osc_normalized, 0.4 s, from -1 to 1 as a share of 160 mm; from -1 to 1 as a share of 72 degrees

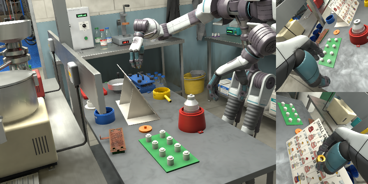R 616 -233 288, 1 0 -100, 80 60 0, 21, tips 22 34 153, 34 74 155, 9 76 154. L 569 539 304, 1 0 -100, -65 76 -1, 69, tips 21 -13 153, 34 -102 155, 9 -103 155. Base. Camera 1265 1349 716, -35 -88 -34, -91 40 -9

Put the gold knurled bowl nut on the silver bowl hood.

[-0.157, 0.559, -0.073, -0.002, -0.003, 0.220, 0.90, 0.000, 0.000, 0.000, 0.000, 0.000, 0.000, 0.000, 0.000, 0.000, 0.000, 0.000, 0.000, 0.000, 0.000, 0.000, -0.17, 0.000, 0.000, 0.000, 0.000, 0.000, 0.000, 0.000, 0.000, 0.000, 0.000, 0.000, 0.000]
